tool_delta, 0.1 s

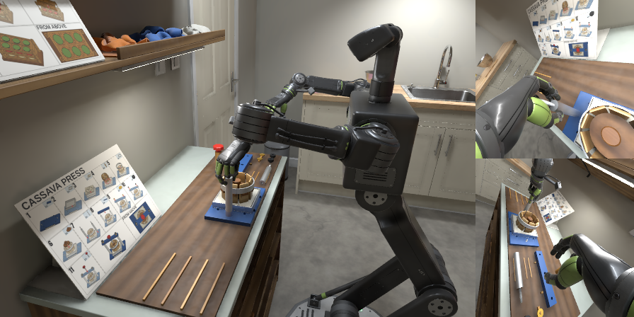R 159 457 1421, -22 96 -16, -75 -27 -60, 40, tips 15 19 124, 23 75 125, 7 75 125, -10 40 66, -21 40 59. L -30 527 1021, 0 100 0, 78 0 62, 22, tips 15 -27 124, 24 -64 125, 7 -64 125, -10 -41 66, -21 -39 60. Base. Camera 699, 0 40 91, 100 0 0

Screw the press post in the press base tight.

R501501500500500500499t500500500i500501500r500500500l500500499 L499499501500499498498t500502500i500504500m500503500l499500500 B500500500
